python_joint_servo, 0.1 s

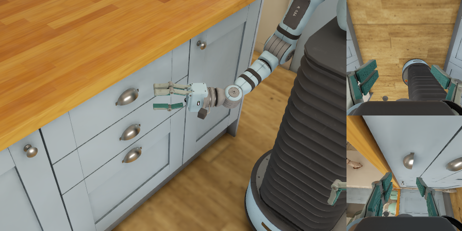R joints 3 9 73 80 41 22, 486 -425 63, 76 -65 4, 1 -5 -100, 60. L joints 68 0 46 0 -114 0, 552 212 177, 0 0 -100, 0 -100 0, 120. Torso joints 283. Camera 1106 193 847, -53 -48 -70, -68 73 2
right.servo_j([0.060, 0.161, 1.277, 1.394, 0.711, 0.380])
right.gripper.move(0.060)
left.servo_j([1.182, -0.001, 0.806, -0.001, -1.986, 0.001])
left.gripper.move(0.120)
torso.move(0.283)

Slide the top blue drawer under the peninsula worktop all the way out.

right.servo_j([0.211, 0.143, 1.091, 1.449, 0.811, 0.371])
left.servo_j([1.181, -0.001, 0.810, 0.000, -1.990, 0.001])
